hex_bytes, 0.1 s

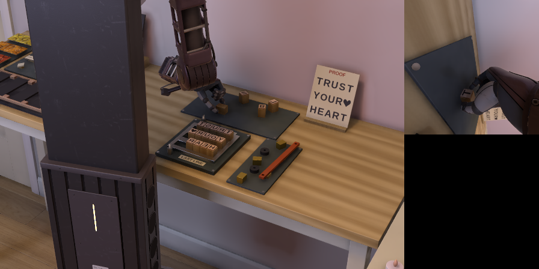R 46 1015 1769, 56 77 -31, 49 0 87, 20, tips 13 17 105, 13 62 105, 5 37 62, -8 34 55, -18 33 50. Base. Camera 1858, 0 53 85, 100 1 0

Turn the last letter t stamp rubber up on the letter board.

800800800800800800D6F800800800800800800800800800800800800800800800800800800
